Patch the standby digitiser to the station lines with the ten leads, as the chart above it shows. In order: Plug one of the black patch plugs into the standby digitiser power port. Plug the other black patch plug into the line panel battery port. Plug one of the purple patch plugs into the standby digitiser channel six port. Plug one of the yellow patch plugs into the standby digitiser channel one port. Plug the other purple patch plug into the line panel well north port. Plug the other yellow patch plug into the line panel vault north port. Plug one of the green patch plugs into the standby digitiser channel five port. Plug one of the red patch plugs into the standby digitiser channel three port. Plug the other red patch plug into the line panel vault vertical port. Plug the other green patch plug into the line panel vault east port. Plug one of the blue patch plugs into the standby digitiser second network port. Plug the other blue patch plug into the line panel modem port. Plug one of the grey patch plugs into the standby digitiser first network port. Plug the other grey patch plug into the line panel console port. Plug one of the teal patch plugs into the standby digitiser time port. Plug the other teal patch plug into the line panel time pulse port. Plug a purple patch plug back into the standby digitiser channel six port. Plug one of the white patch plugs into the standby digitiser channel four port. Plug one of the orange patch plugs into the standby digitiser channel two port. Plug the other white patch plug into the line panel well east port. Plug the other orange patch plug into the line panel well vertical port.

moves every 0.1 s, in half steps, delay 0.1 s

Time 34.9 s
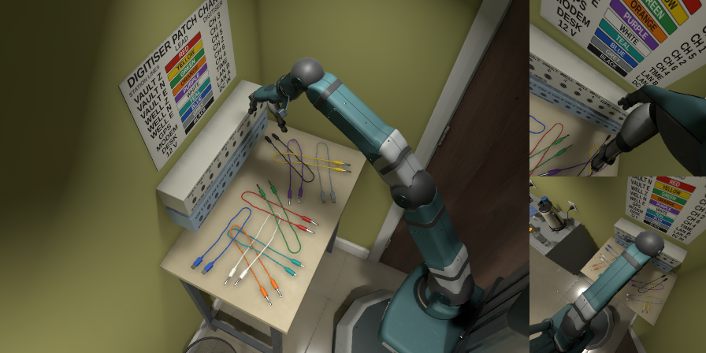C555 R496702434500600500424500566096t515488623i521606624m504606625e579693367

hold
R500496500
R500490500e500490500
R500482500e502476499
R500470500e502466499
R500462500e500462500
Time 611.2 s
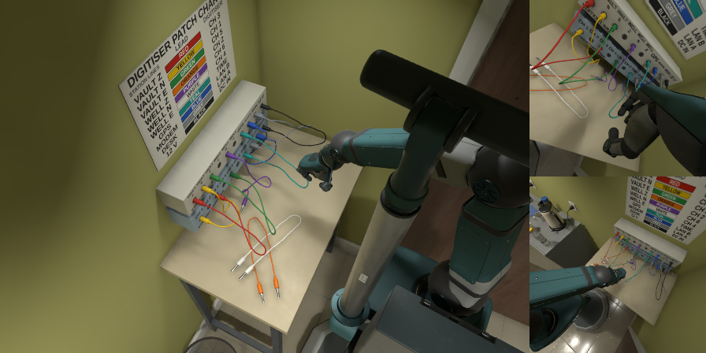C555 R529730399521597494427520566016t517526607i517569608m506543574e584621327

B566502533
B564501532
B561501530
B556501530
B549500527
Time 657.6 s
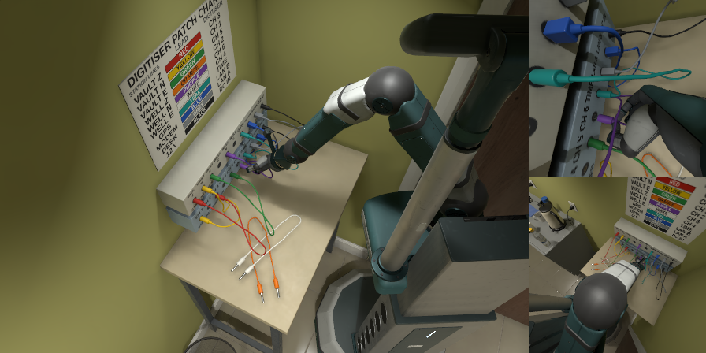C555 R477760431412546489531574559000t518536606i519555608m506544574e559642394

Rt502517490i503484490m500500497
Rt502516491m500500497
Rm500500497
Rm500500497
Rm500500497
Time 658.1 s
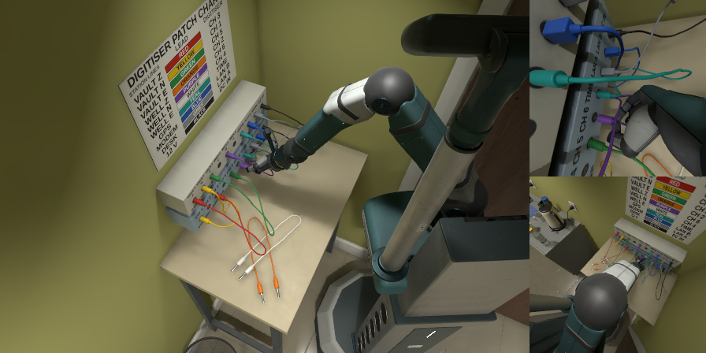C555 R477760431412546489531574559000t518537606i519554607m506544569e559643394

Ri503484490m500500497
R486498505
R484498506m500500497
R482498506
R484498506
R486498505m500501498
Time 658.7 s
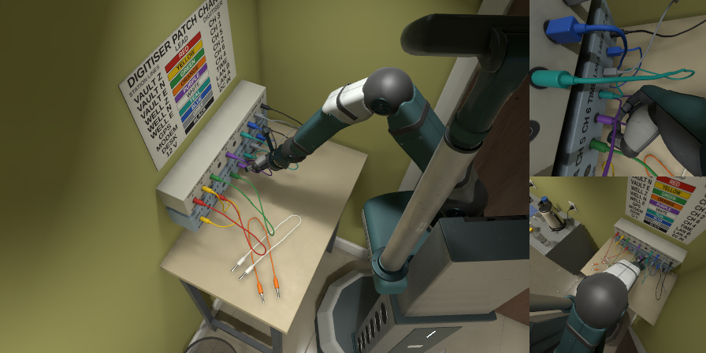C555 R476760432412546489531574559000t518537606i519554607m506544565e558643395

hold
hold
hold
R498498501t502514491i503486491m500500501
R502498501t501506496i501496496m500500502
R502500499t500496500i499507499m500500506
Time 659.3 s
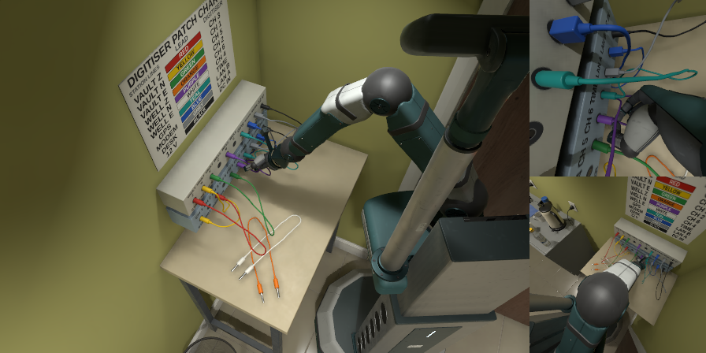C555 R475760432412546489531574559000t518537606i519554608m506545563e558643395

R502500499500500500500t500493501i499511500m500499506
R508498500t499491502i498512501m500499505
R510494501i499507501m500500504
R508496500t500498500m500500507
Rm500500507
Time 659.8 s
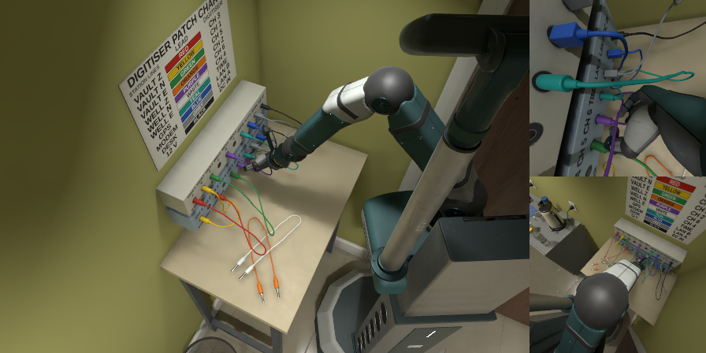C555 R476759432412546489531574559011t517528607i517566608m506544571e559642395

Ri500499500m500500506
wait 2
Rm499501502
R506498500
R511494499500502500500m499501501
R511494499
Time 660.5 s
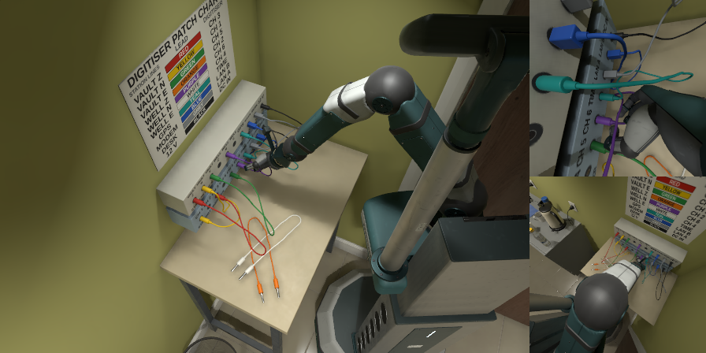C555 R477759432412546489531574560010t518529607i517565608m506543578e560642395

R511494499m500500499
R511494499
R513492499m501501498
R513492499
R513492499500502500500m500501498
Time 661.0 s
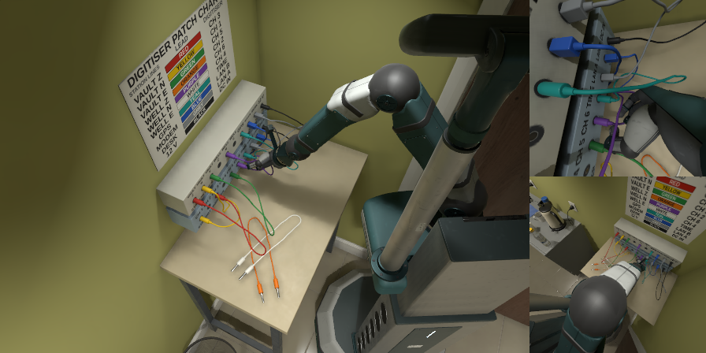C555 R479757432412546490531574559010t518529607i518565608m506543577e562640394

R513492499m500501498
R513494499m500501497
R509496498
Rm500499500
Rm500499501
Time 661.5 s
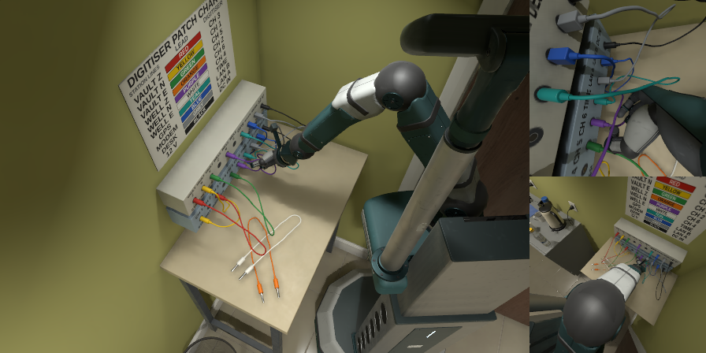C555 R482755432411545491532574559011t518529607i518565608m506544573e564638393

R500498500
hold
hold
hold
hold
R500498500
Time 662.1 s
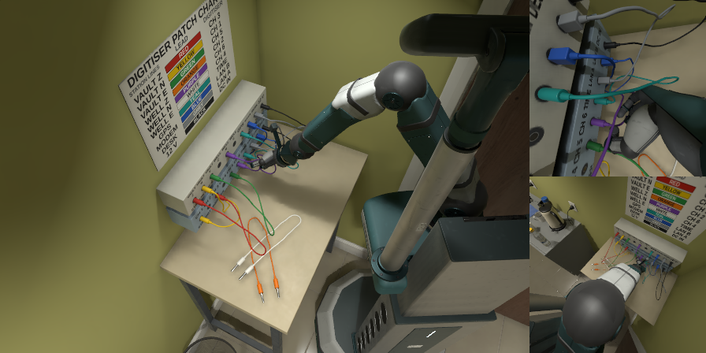C555 R482755432411545491532574559010t518529607i518565608m506543574e564638393

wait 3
R502498499
R503496497
R505492495
R505492495
R505492495
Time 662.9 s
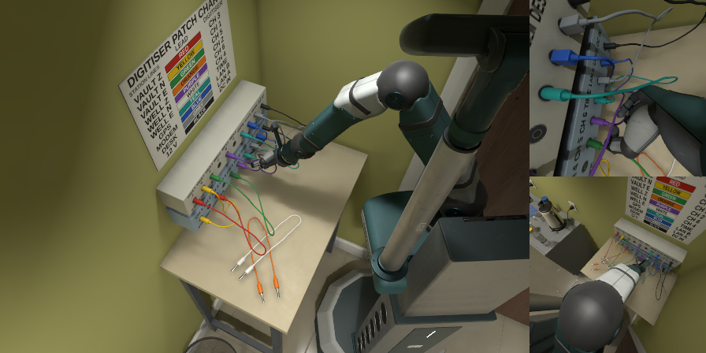C555 R483754431411545491532574559010t518529607i518565608m506543574e565637393

R505492495
R505492495
R503492495
R503492495
R506492493500500500500
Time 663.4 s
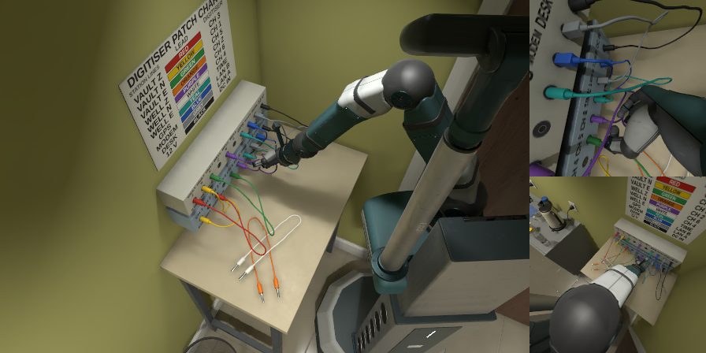C555 R484752430411545490532574559010t518529607i518565608m506543574e566636391

R506492493
R505492495
R503492495
R503492495500498500500
R503494497
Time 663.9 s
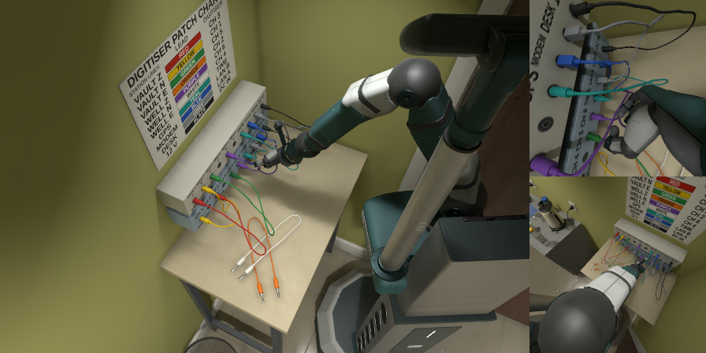C555 R485749429411545490531575559010t518529607i518565608m506543574e569634390

hold
R500498500500500500500
hold
hold
R515490483504490493500t499492500i499508500
R530480464510476486500
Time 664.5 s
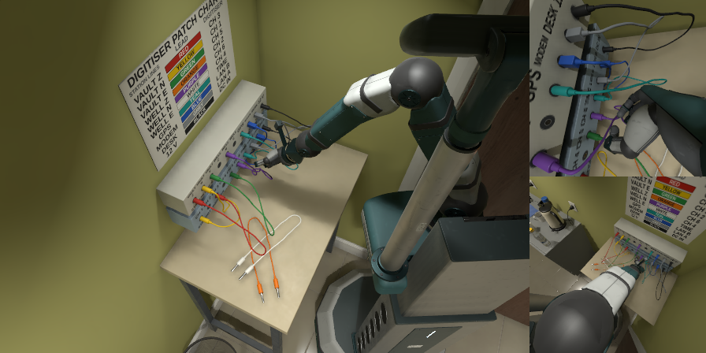C555 R485749428411545490531574559010t518529607i518565608m506543574e569633390

R549470440520456480500
R559466422525438474500
R560474412532424471500
R552490410536416474500
R543504414537410477500
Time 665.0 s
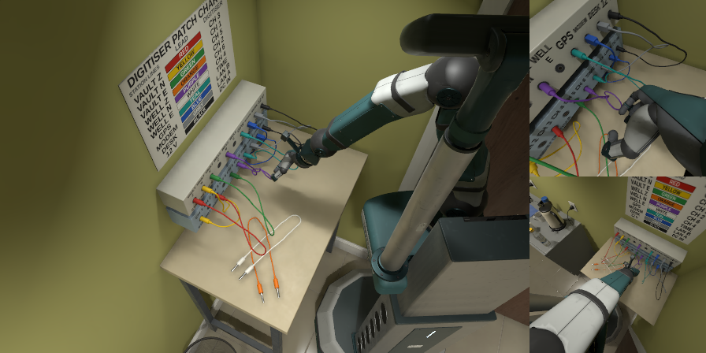C555 R500742411434566465510555583022t517521607i517573608m506543574e584625380

R534514416539406479500
R530524417539406483500
R527532418541404486500
R523544419542402490500
R519558420543400493500
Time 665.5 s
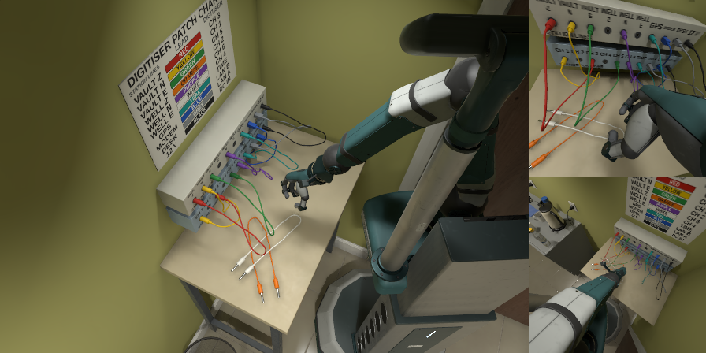C555 R512748389485590460442525578022t517521607i517573608m506543574e588623375

R509578426542406498500
R501596434540416504500
R491604446533432509500
R480602456526446511500
R466586464518462509500
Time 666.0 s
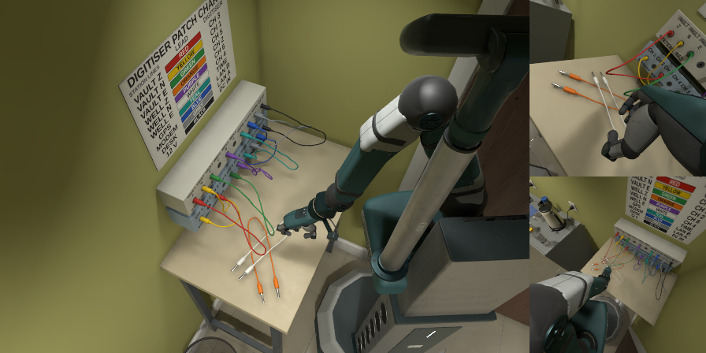C555 R515770374505600496401506515022t517521607i517573608m506543574e566632373

R455566474513474507500
R459542483507486506500
R470520490501494502500
R483506494
R495502497
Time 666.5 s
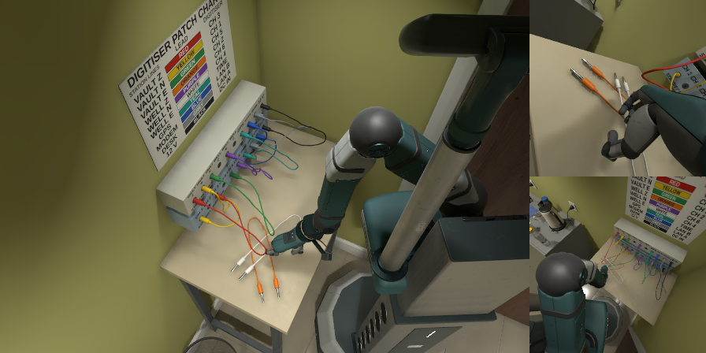C555 R505786369500600508400500493022t517521607i517573608m506543574e549646370

hold
hold
hold
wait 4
R485502500
R469502498500498500500
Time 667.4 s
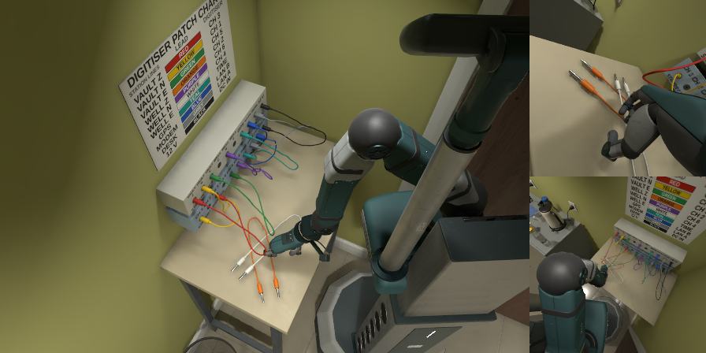C555 R504786368499600508400500493022t517521607i517573608m506543574e548647370

R451502491502496501500
R436502485500494500500
R431502478500494500500
R437502473499494502500
R442504475499494502500
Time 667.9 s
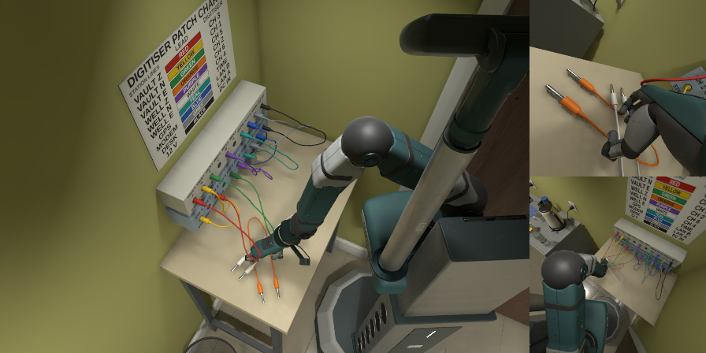C555 R488787365499600508401500489022t517521607i517573608m506543574e545650368

R450506477
R461510482500496500500
R472514487
R484514490
R493510494
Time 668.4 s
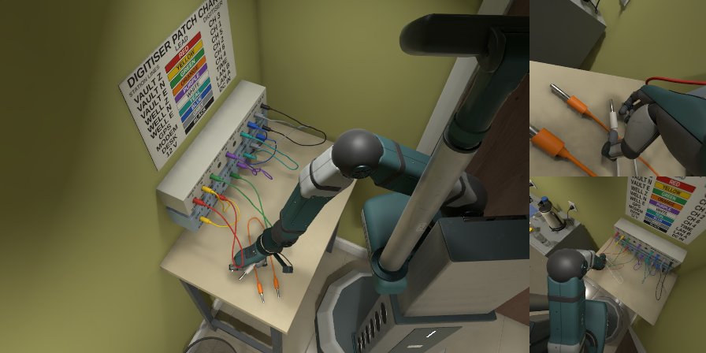C555 R477790360499600508401500485022t517521607i517573608m506543574e541656365

R499506498
hold
hold
hold
hold
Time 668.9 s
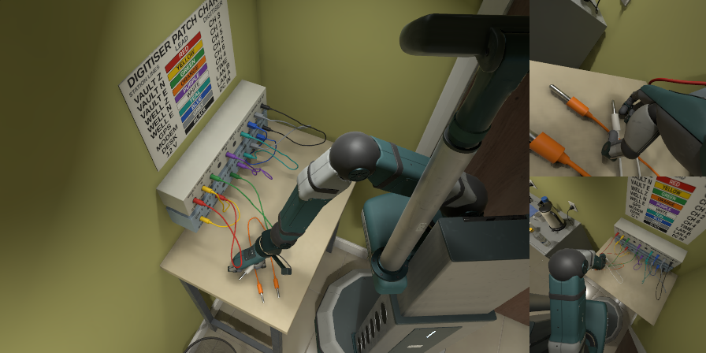C555 R476791359499600508401500485022t517521607i517573608m506543574e540657365

R499498502485520500500t500504500i500496500
R501498504471542501500t501505500i501495500
R500498506465550501500i501495500
R500500506464548503500i501495500
R503502505465548507500i500496500
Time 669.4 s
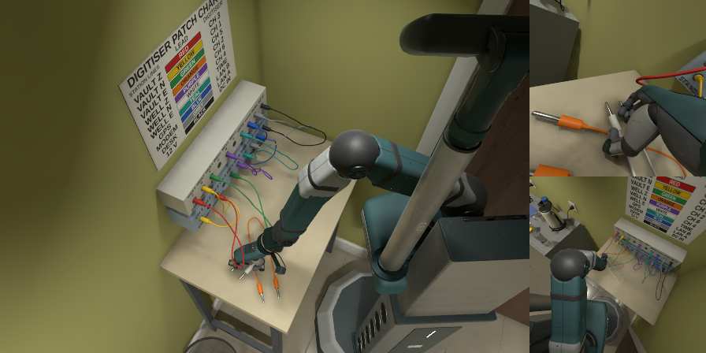C555 R476791359497599487401499515015t517526607i517568608m506543574e540657366

R503502505464546511500t500502500i500497500
R501502504463544515500t500503500
R501504504462542519500t499500500
R501506504463538523500t500501499i501497499m500500499
R501508504465532524500t500504498i501494498m500500497
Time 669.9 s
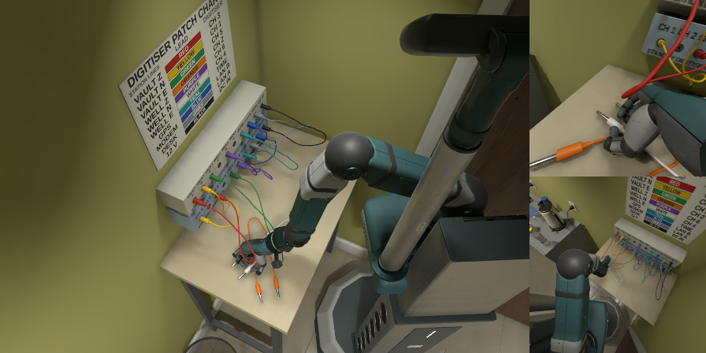C555 R475790359472587459416499555011t517528607i518564608m506543574e538660368

R504512501478520515500t501506497i501493497
R504516499t500501501i499502501m500500501
R503516497496502499500i499505502
hold
Ri499505502m501501503
